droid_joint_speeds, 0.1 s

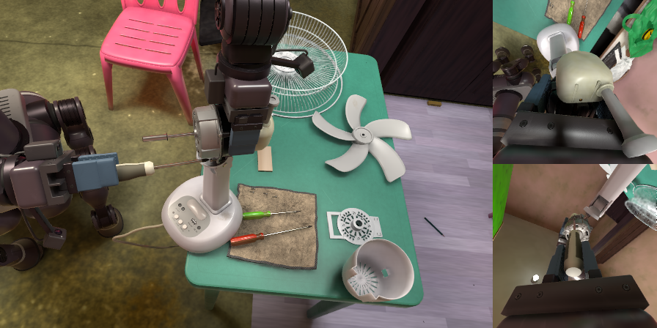R joints 112 2 -121 82 -53 -46 -55, 519 327 1035, 21 98 -4, -69 12 -71, 25. L joints 65 103 -73 103 107 -58 92, 531 517 1053, 20 -14 -97, 96 -19 22, 74. Torso joints 247. Camera 788 368 1447, -42 30 -86, 43 90 10

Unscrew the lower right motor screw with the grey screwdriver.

[-0.38, 0.22, 0.47, 0.00, -0.23, 0.45, 1.71, 1.00, 0.00, 0.02, 0.00, 0.01, 0.02, 0.01, -0.02, 0.31, -0.002]
